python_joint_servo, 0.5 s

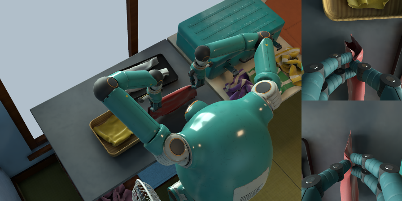R joints 75 60 -61 126 86 -90 -100, 357 -145 929, -1 5 -100, -100 -2 1, 0, tips 0 -10 146, 12 5 146, -12 5 147. L joints 122 51 -113 123 -78 55 84, 355 98 931, 0 0 -100, 100 -3 0, 0, tips 0 5 145, 12 -6 147, -12 1 144. Torso joints 476. Base. Camera -393 620 2466, 43 -29 -85, -53 -85 2
right.servo_j([1.316, 1.048, -1.064, 2.197, 1.500, -1.578, -1.751])
right.gripper.move(0.000)
right.move_thumb(0.000, -0.010, 0.146)
right.move_index(0.012, 0.005, 0.146)
right.move_middle(-0.012, 0.005, 0.147)
left.servo_j([2.124, 0.890, -1.971, 2.140, -1.365, 0.959, 1.470])
left.gripper.move(0.000)
left.move_thumb(0.000, 0.005, 0.145)
left.move_index(0.012, -0.006, 0.147)
left.move_middle(-0.012, 0.001, 0.144)
torso.move(0.476)
base.move(0.000, 0.000, 0.000)

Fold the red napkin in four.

right.servo_j([1.348, 1.094, -1.010, 2.287, 1.578, -1.603, -1.665])
right.move_thumb(0.000, 0.014, 0.134)
right.move_index(0.012, -0.011, 0.138)
right.move_middle(-0.012, -0.014, 0.138)
left.servo_j([2.186, 0.936, -1.939, 2.214, -1.329, 0.992, 1.511])
left.move_thumb(0.000, -0.014, 0.134)
left.move_index(0.012, 0.012, 0.138)
left.move_middle(-0.012, 0.010, 0.139)
